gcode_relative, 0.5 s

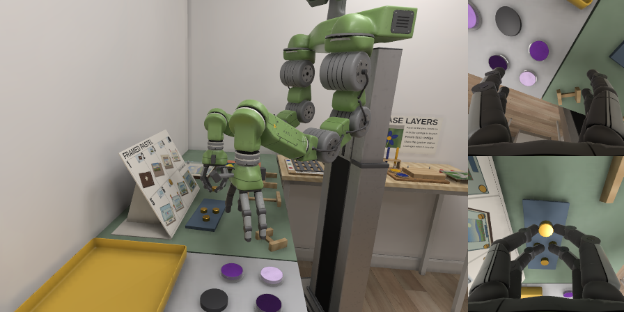R 453 21 81, 2 7 -100, -97 23 0, 21, tips 18 -18 147, 18 19 147, -18 11 145, -18 -10 145. L 411 394 139, 0 0 -100, 17 -98 0, 126, tips 18 74 147, 18 -74 147, -18 -74 147, -18 74 147. Base. Camera 549 1036 478, -16 -95 -26, -99 15 4

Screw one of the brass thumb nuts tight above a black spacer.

T1 G91 G1 X17.3 Y-31.6 Z51.1 A-0.4 B-0.2 C10.0 S4.6
T1 M100 (thumb) 0.0 6.5 -2.2
T1 M100 (index) 0.0 -7.5 -3.3
T1 M100 (middle) 0.0 -6.3 -2.5
T1 M100 (ring) 0.0 7.7 -2.8
